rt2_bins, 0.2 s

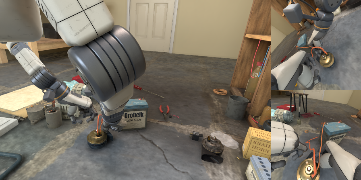R 262 60 44, -32 34 -88, 82 57 -7, 0, tips 9 52 120, 18 46 123, 6 45 63, -10 43 56, -22 41 51. L 191 90 79, 5 0 -100, -100 8 -5, 4, tips 18 -33 106, 18 -61 108, 6 -43 74, -10 -41 66, -22 -39 60. Camera 116 -474 441, 43 83 -37, 89 -44 4

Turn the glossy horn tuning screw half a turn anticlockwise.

0 128 128 128 128 128 128 255 128 128 128 128 128 128 128 128 128 128 128 128 128 128 128 138 122 124 128 128 152 244 128 128 128 128 128 128 128 128 128 128 128 128 128 128 128
